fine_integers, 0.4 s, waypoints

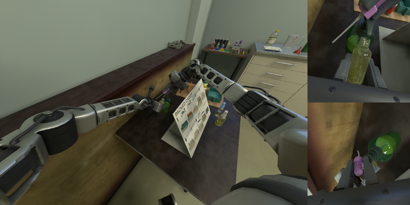R 582 -267 168, 24 62 -75, -26 -70 -66, 19. L 545 -221 90, 35 -68 -64, -85 -51 8, 32. Base. Head -19 41. Camera 117 -26 527, 71 -25 -66, -33 -95 0
58188,-26658,16771,-23846,4334,-1746,1921,54483,-22137,9017,21794,-11749,9561,3159,0,0,0,-3323,7205

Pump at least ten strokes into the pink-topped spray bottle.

58101,-26901,15386,-24043,4416,-1616,20,54703,-22287,8878,21808,-11749,9533,47,-10,0,1,-3320,7204
